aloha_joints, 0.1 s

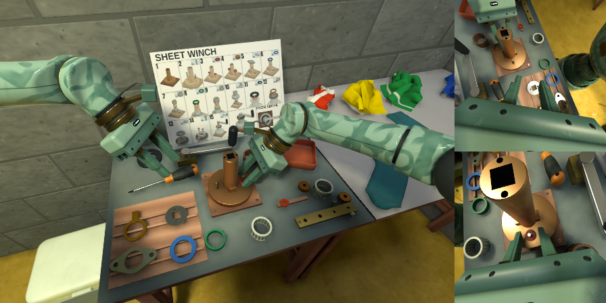R joints 88 18 -96 66 -84 74 -95, 544 -2 825, -21 53 -82, 93 37 0, 32. L joints 118 55 -114 109 -71 66 -79, 466 161 952, -9 -57 -82, -99 16 0, 36. Torso joints 259. Base. Head 6 46. Camera 180 8 1295, 69 7 -72, 10 -100 0
[2.056, 0.954, -1.997, 1.897, -1.236, 1.144, -1.376, 0.32, 1.542, 0.308, -1.668, 1.157, -1.464, 1.298, -1.654, 0.29, 0.259, 0.000, 0.000, 0.000, 0.100, 0.797]

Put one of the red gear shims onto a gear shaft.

[2.040, 0.922, -1.995, 1.948, -1.269, 1.042, -1.211, 0.32, 1.574, 0.354, -1.664, 1.194, -1.457, 1.331, -1.666, 0.29, 0.259, 0.000, 0.000, 0.000, 0.102, 0.797]
